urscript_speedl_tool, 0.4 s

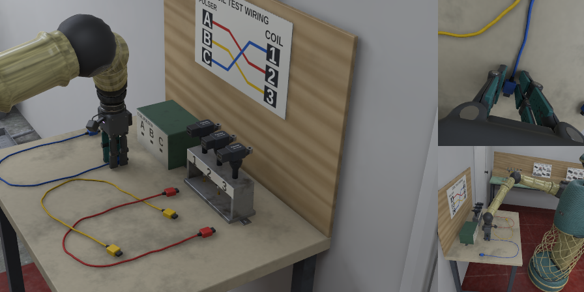R -262 940 1586, -1 100 0, -54 0 84, 28. Camera 961, 1 49 87, 100 -2 0

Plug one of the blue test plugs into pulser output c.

speedl(in_tool([0.001, 0.001, -0.015, 0.00, 0.00, 0.00]), a=5)
rq_move(255)
